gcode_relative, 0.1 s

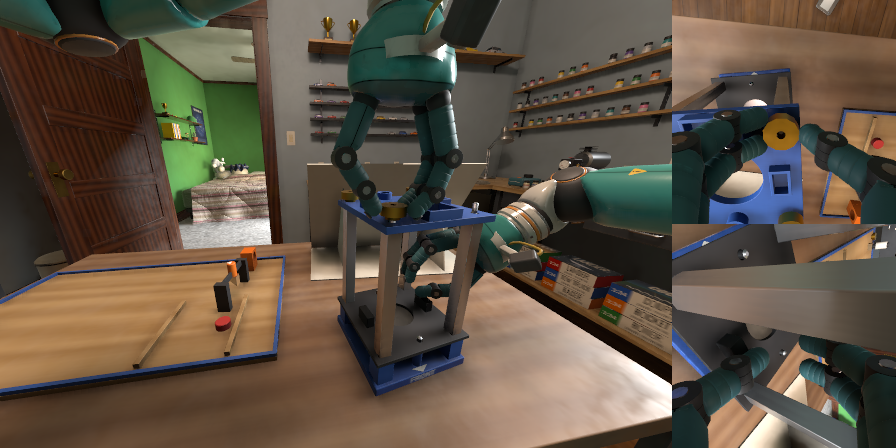R 527 13 97, -23 78 -58, -17 56 81, 22, tips 0 -20 145, 12 19 146, -12 19 146. L 418 51 241, 0 0 -100, -51 86 0, 22, tips 0 19 144, 12 -20 146, -12 -20 146. Base. Head 19 17. Camera 195 31 285, 90 32 -30, 33 -94 0

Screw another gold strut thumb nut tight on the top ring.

T1 G91 G1 X0.0 Y0.0 Z0.0 A0.0 B0.0 C0.0 S30.3
T2 G91 G1 X-0.4 Y-1.0 Z0.9 A0.0 B0.0 C12.4 S24.4
